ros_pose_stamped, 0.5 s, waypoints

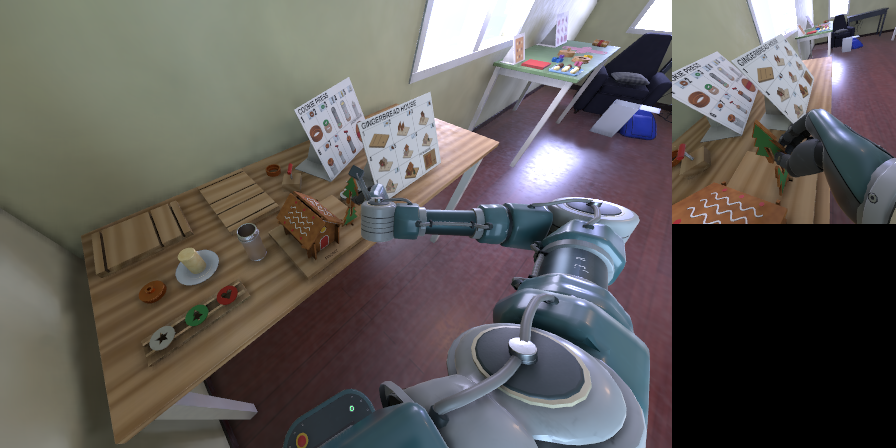R 536 -311 154, 74 18 -65, 26 -97 3, 1, tips 15 39 124, 20 55 125, 3 55 124, -10 40 66, -21 39 59. Base. Head -26 49. Camera 123 -40 599, 59 -29 -75, -44 -90 0
pose: {position: {x: 0.5364, y: -0.3111, z: 0.1538}, orientation: {x: -0.899, y: -0.126, z: -0.418, w: 0.041}}
gripper: {position: 0.0006}
thumb: {thumb_x: 0.0149, thumb_y: 0.0392, thumb_z: 0.1238}
index: {index_x: 0.0203, index_y: 0.0550, index_z: 0.1254}
middle: {middle_x: 0.0026, middle_y: 0.0545, middle_z: 0.1243}
ring: {ring_x: -0.0100, ring_y: 0.0404, ring_z: 0.0660}
little: {little_x: -0.0210, little_y: 0.0386, little_z: 0.0593}
base: {forward: 0.0000, left: 0.0000, turn_left: 0.000}
head: {pan: -0.458, tilt: 0.850}

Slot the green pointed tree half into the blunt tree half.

pose: {position: {x: 0.5351, y: -0.3118, z: 0.1035}, orientation: {x: -0.897, y: -0.130, z: -0.422, w: 0.015}}
gripper: {position: 0.0000}
thumb: {thumb_x: 0.0164, thumb_y: 0.0587, thumb_z: 0.1157}
index: {index_x: 0.0199, index_y: 0.0446, index_z: 0.1213}
middle: {middle_x: 0.0040, middle_y: 0.0471, middle_z: 0.1212}
ring: {ring_x: -0.0101, ring_y: 0.0405, ring_z: 0.0658}
little: {little_x: -0.0207, little_y: 0.0386, little_z: 0.0593}
base: {forward: 0.0000, left: -0.0001, turn_left: 0.000}
